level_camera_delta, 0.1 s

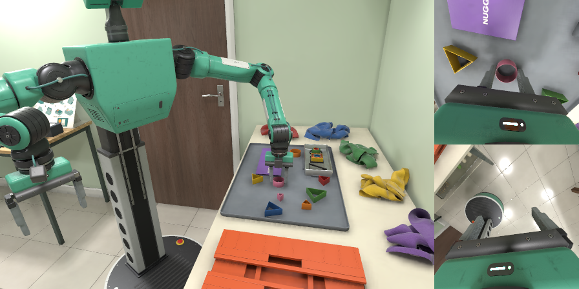R -391 359 498, 0 100 0, -69 0 -73, 110. L 221 609 1005, 0 100 -1, 96 0 -27, 48. Base. Camera 640, -3 39 92, 100 7 0

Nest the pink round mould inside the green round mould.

R500500500500500500500 L499491500500500500498 B500500500
